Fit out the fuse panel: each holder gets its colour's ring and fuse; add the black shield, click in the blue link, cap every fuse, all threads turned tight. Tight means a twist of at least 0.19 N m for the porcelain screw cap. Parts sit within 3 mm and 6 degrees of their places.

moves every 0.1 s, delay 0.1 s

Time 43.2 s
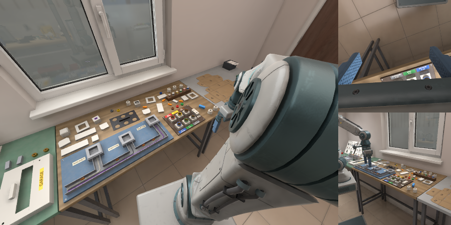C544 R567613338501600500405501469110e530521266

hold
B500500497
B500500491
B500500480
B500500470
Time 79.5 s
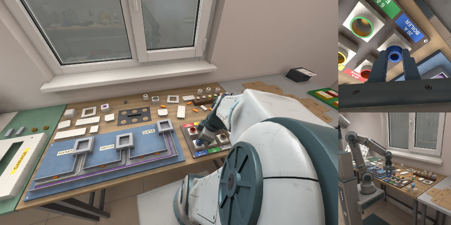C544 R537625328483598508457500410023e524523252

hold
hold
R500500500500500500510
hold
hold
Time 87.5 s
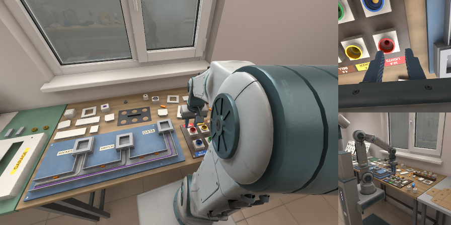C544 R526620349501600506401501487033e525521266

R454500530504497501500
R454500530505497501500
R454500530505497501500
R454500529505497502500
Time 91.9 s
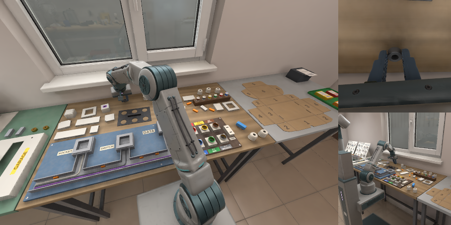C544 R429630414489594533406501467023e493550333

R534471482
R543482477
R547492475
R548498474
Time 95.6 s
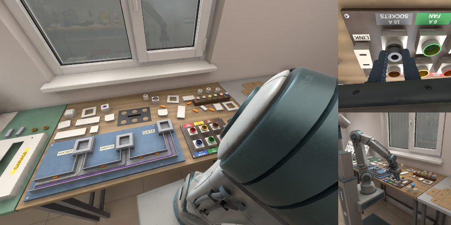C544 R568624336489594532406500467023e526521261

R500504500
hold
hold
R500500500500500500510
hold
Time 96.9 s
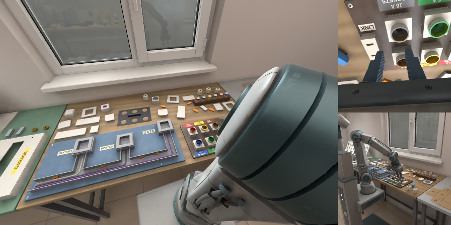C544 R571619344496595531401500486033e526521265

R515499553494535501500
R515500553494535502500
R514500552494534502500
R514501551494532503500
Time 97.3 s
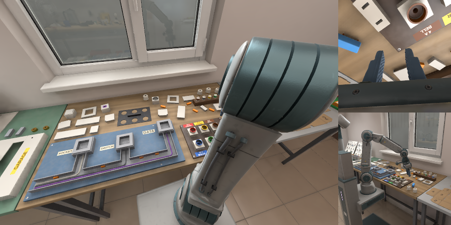C544 R578618366508598520406500535033e533522286

R513501552494524504500
R513501553494512504500
R512500553495504504500
R512500553496501504500
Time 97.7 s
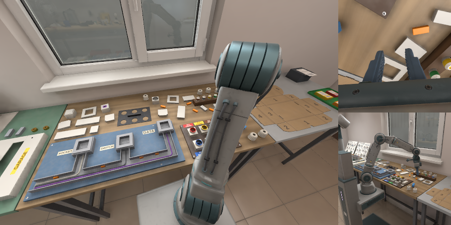C544 R584618389508599507424501565033e540530312

R512500552496500504500
R511501550497500504500
R510502542498500502500
R507504530
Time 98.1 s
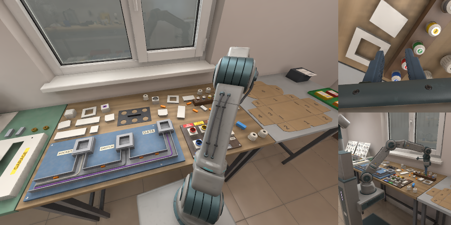C544 R589618411501600500424501566033e548546334

R504504517
R502501507
hold
hold
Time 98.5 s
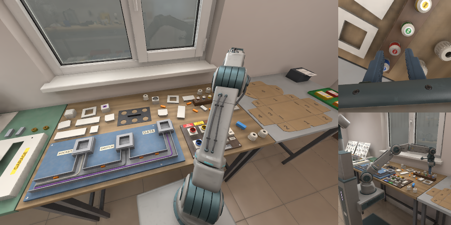C544 R591620420501600499425501566033e551555341

hold
R500509499500500500497
R500518499
R500518500
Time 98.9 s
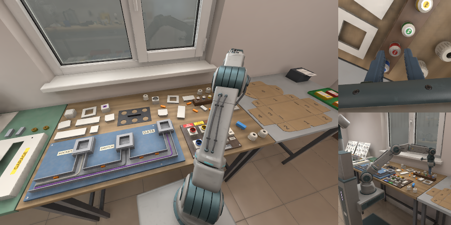C544 R591622420501600500425501566030e551555341

R500513500
hold
R500502500
hold
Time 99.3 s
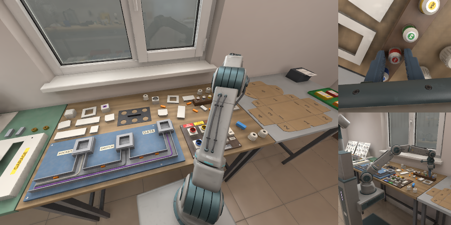C544 R591627420501600500424501566030e551555342

R500500500500500500470
hold
hold
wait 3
R500489500
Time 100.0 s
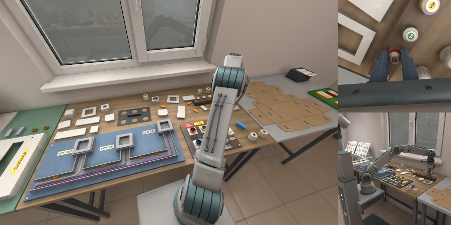C544 R591627420501600500424501566019e551555342

R499478499
R496468495
R492465490
R483470478
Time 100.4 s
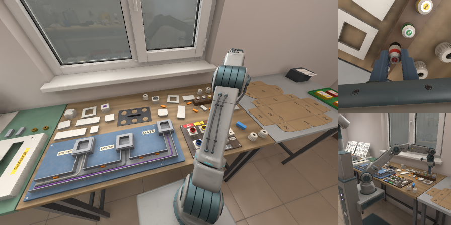C544 R590619419501600500425501566019e551553340

R474480466
R468489460
R468495458
R468499458
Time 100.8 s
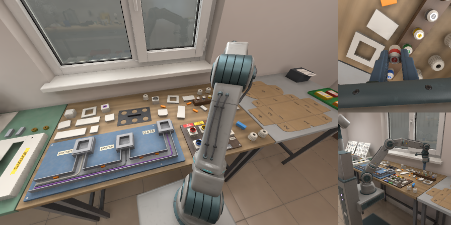C544 R580609406501600500424501565019e543539327

R467499457
R467500458
R467500458
R467500458
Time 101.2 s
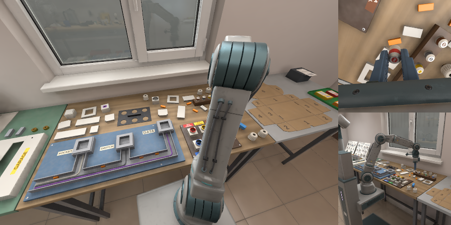C544 R566609388501600500424501565019e535528308

R467499458
R467499458
R467500458
R467501458
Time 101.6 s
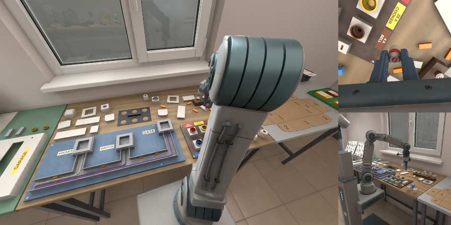C544 R551609370501600500424501565019e529522289

R468502459
R471506463
R476511469
R485515481
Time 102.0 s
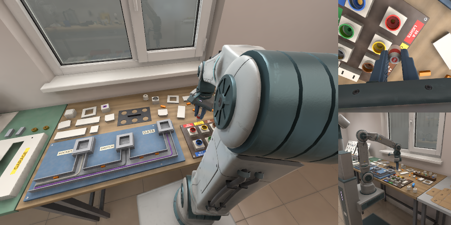C544 R537611352501600500424501565019e527521271

R493515491
R498510497
hold
hold
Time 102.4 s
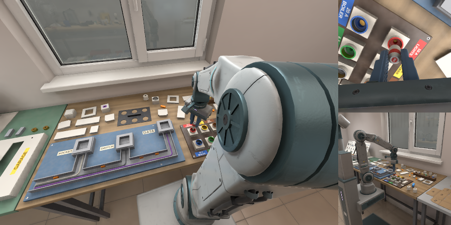C544 R533616347501600500424501565019e527521267

hold
hold
R500502500
R499504500
R499508500
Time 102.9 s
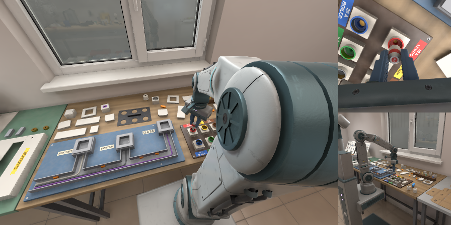C544 R533617347501600500424501565019e527521267

R500512500
R500514500
R500514500
R500516500
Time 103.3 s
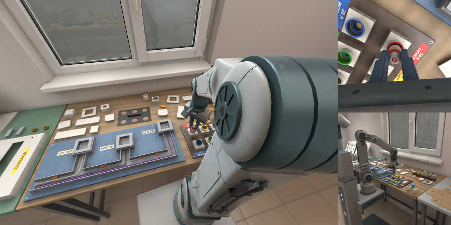C544 R533622347501600500424501565019e527521270

R500518500
R500515499
R500510499
R500506499
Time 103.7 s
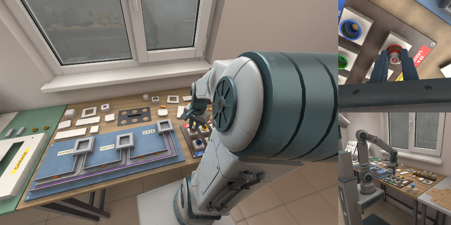C544 R533625347501600501424500565019e527521272

R500503499
R500502499
hold
hold
R500502499499500500512
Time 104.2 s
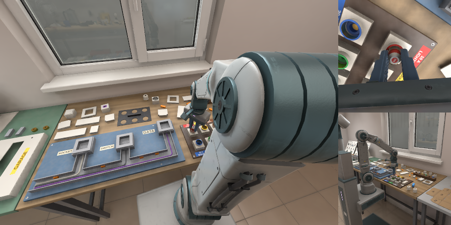C544 R533625347501600500424500565019e527521272

hold
hold
hold
R500495500
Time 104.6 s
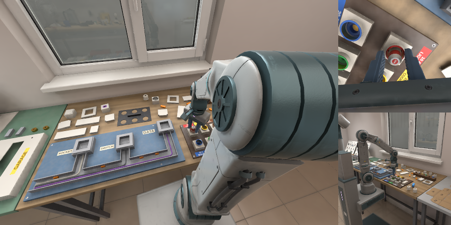C544 R533626347501600500424501565031e527521272

R500487500
R503483506
R509485516
R516490528
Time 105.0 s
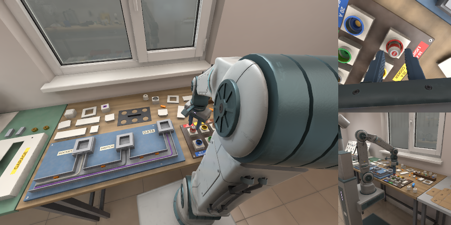C544 R534620349501600500424501565031e527521271

R521494538
R524497544
R525500547
R525501547501500500500
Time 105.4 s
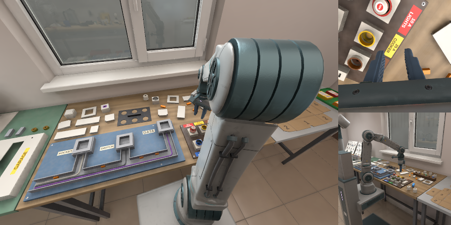C544 R543618365501600499424501565031e528521285

R525500547
R526500546e513514542
R526500546
R525500547
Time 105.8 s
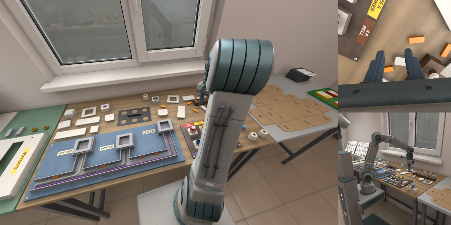C544 R554618385501600499424501565031e532526304

R524500547
R524501545
R523501543
R519503535
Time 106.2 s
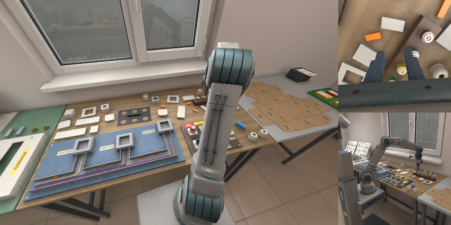C544 R565618405501600499424501565031e538535323

R514505525
R508504514
hold
hold
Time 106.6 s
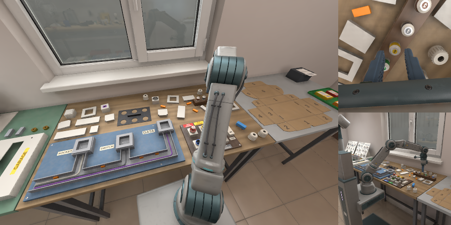C544 R570619415501600500424501565031e542544333

hold
R500510500
R500518500
R500518500
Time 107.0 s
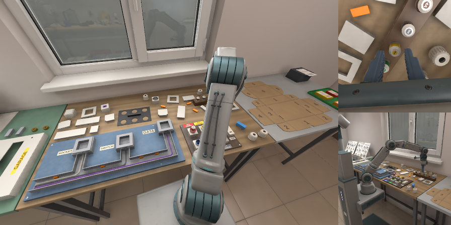C544 R571622415501600500424501565031e542544334

R500513500
hold
R500502500
hold
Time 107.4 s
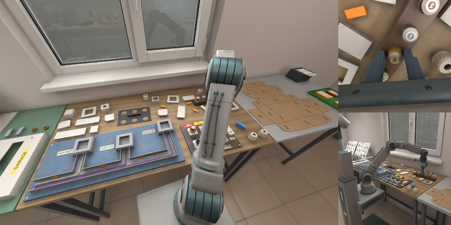C544 R571627415501600500424501565031e542545335

R500500500500500500469
hold
hold
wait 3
R500490500
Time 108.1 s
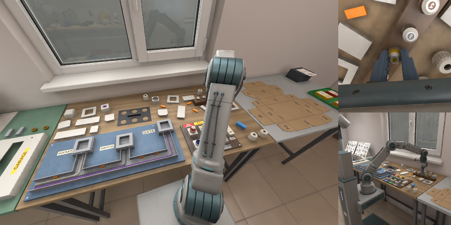C544 R571627415501600500424501565019e542545335

R500479499
R499469495
R496465488
R491470474
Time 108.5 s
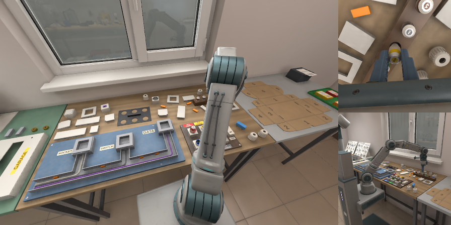C544 R570619414501600500424500565019e541543332

R487479461
R484488454
R483495451
R483499450
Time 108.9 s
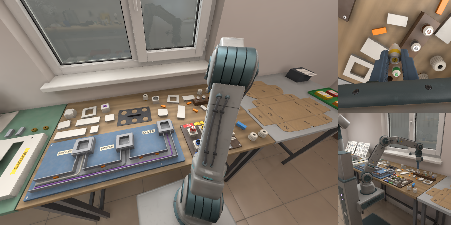C544 R565609399501600501424500565019e537532317

R484499450
R483499450
R483500450
R483501450
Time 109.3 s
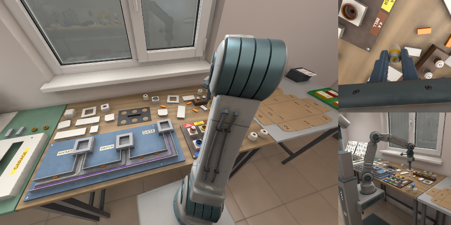C544 R558609377501600501424500565019e532524297

R484503452
R485507457
R488511465
R493514478
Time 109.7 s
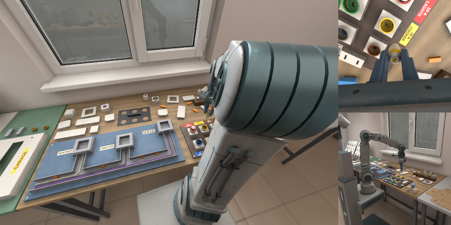C544 R550611357501600501424500565019e528521277

R497514489
R499509497
R500503499
hold
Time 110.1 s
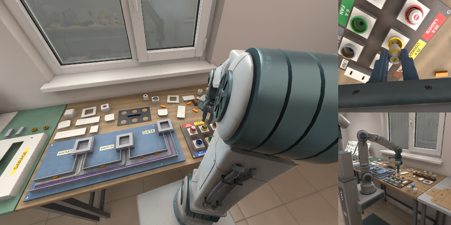C544 R548616350501600500424501565019e527521273

R500500500
hold
R500502500
R500504500
R500508500
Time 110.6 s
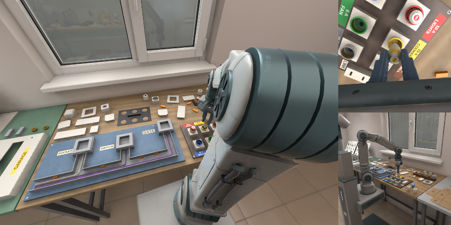C544 R548616350501600500424501565019e527521273

R500512500
R500514500
R500514500
R500516500
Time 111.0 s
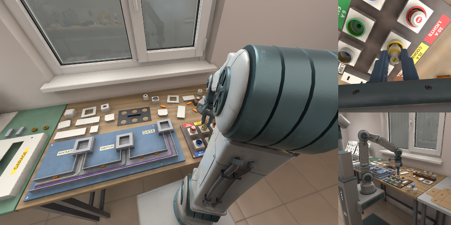C544 R548621350501600500424501565019e528521276

R500519500
R499518500
R499511500
R499506499
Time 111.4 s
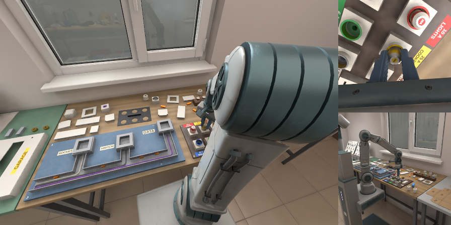C544 R548625351501600501424500565019e528521278

R499502499
hold
hold
R500502499499500501512
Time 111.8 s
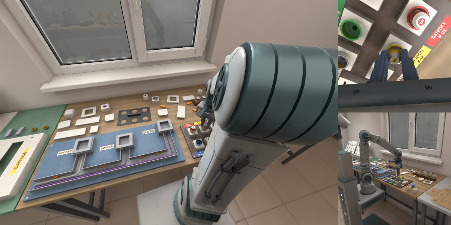C544 R548625351501600501424500565019e528521278

hold
hold
R499500500
R499498501
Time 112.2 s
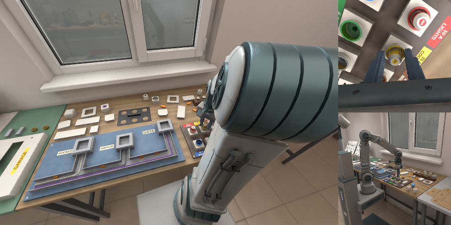C544 R548625350500600500424500565031e528521278

R500490501
R500483503
R500483514
R501488529
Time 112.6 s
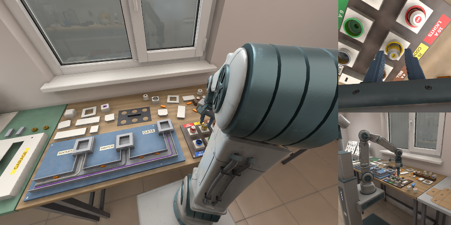C544 R548620352500600500424500565031e528521277

R502493543
R501496551
R501499555
R501500556
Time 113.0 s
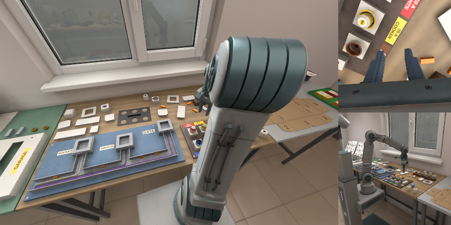C544 R549618371500600499424501565031e530522290

R501500557
R501501556
R502501553
R501502549e507521540
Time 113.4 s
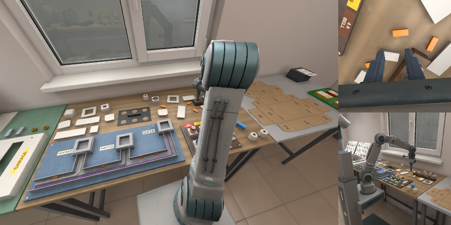C544 R550618395500600499424501565031e532529312

R501504538
R501505525
R500503511
hold
